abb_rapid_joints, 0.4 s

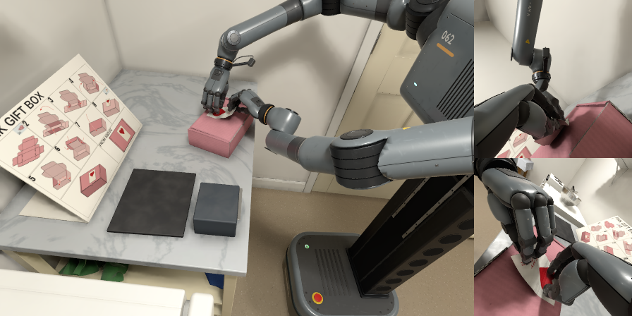R joints 56 71 -73 80 123 -46 -62, 604 -326 90, 2 -2 -100, 44 90 -1, 20, tips 17 29 124, 25 64 125, 6 65 125, -14 66 121. L joints 67 3 -104 60 -45 -42 129, 537 -298 113, 56 -45 -70, -45 55 -71, 0, tips 17 -41 123, 24 -53 124, 6 -52 124, -13 -49 120. Torso joints 736. Base. Camera 576 476 646, -5 -70 -71, -100 1 6
T_ROB_R: MoveAbsJ [56.5,70.8,-73.1,80.0,122.6,-45.7,-62.2], vmax, fine, tool0;
T_ROB_R: g_MoveTo 19.6;
T_ROB_R: Set_thumb [17.3,28.6,123.5];
T_ROB_R: Set_index [25.1,64.5,124.7];
T_ROB_R: Set_middle [5.6,65.0,124.6];
T_ROB_R: Set_ring [-14.3,65.6,120.8];
T_ROB_L: MoveAbsJ [66.8,2.9,-104.3,60.3,-45.1,-41.5,129.5], vmax, fine, tool0;
T_ROB_L: g_MoveTo 0.0;
T_ROB_L: Set_thumb [16.7,-41.2,122.9];
T_ROB_L: Set_index [24.0,-52.6,124.3];
T_ROB_L: Set_middle [5.6,-52.1,124.4];
T_ROB_L: Set_ring [-12.8,-49.4,120.4];
Set_torso [736.3];
Set_base [0.0,0.0,0.0];

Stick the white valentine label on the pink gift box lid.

T_ROB_R: MoveAbsJ [55.5,71.2,-73.3,81.3,122.5,-44.4,-62.3], vmax, fine, tool0;
T_ROB_R: g_MoveTo 19.8;
T_ROB_R: Set_thumb [16.3,28.7,124.0];
T_ROB_R: Set_index [24.9,64.7,124.8];
T_ROB_R: Set_middle [5.6,64.6,124.6];
T_ROB_R: Set_ring [-14.5,65.6,120.8];
T_ROB_L: MoveAbsJ [65.1,1.7,-103.7,59.9,-42.7,-43.9,127.2], vmax, fine, tool0;
T_ROB_L: Set_thumb [17.8,-49.2,119.9];
T_ROB_L: Set_index [24.0,-46.8,121.4];
T_ROB_L: Set_middle [5.6,-50.4,123.2];
T_ROB_L: Set_ring [-13.2,-49.7,121.0];
